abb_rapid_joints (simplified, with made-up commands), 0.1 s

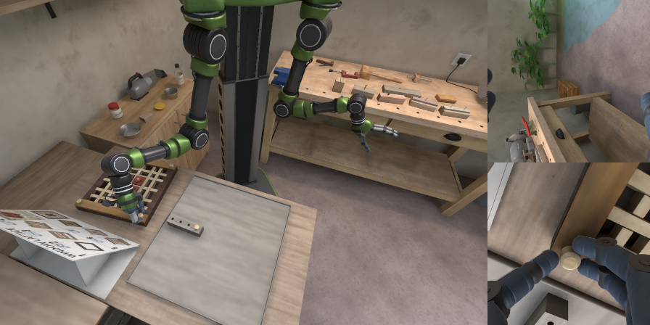R joints 59 12 100 33 -89 131, 380 -602 66, 0 4 -100, -100 6 0, 14, tips 0 -18 145, 12 12 146, -12 15 146. L joints 43 -14 132 0 -92 0, 402 520 148, 66 62 -42, -31 -28 -91, 126, tips 0 75 145, 12 -74 147, -12 -74 147. Torso joints 662. Base. Camera 915 -400 882, -61 25 -75, 34 94 4
T_ROB_R: MoveAbsJ [59.3,12.2,100.0,33.0,-88.7,131.1], v10, fine, tool0;
T_ROB_R: g_MoveTo 13.9;
T_ROB_R: Set_thumb [0.0,-17.7,144.6];
T_ROB_R: Set_index [11.5,11.9,145.7];
T_ROB_R: Set_middle [-11.5,14.7,146.2];
T_ROB_L: MoveAbsJ [43.0,-14.2,131.7,-0.2,-92.0,0.1], v10, fine, tool0;
T_ROB_L: g_MoveTo 126.1;
T_ROB_L: Set_thumb [0.0,75.2,145.4];
T_ROB_L: Set_index [11.5,-74.0,146.5];
T_ROB_L: Set_middle [-11.5,-74.1,146.5];
Set_torso [661.9];
Set_base [0.0,0.0,0.0];

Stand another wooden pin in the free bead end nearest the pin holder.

T_ROB_R: MoveAbsJ [59.2,12.2,100.0,33.0,-88.7,131.1], v10, fine, tool0;
T_ROB_R: g_MoveTo 25.4;
T_ROB_R: Set_thumb [0.0,-21.7,144.6];
T_ROB_R: Set_index [11.5,21.9,145.7];
T_ROB_R: Set_middle [-11.5,20.7,146.2];
T_ROB_L: Set_index [11.5,-74.1,146.5];
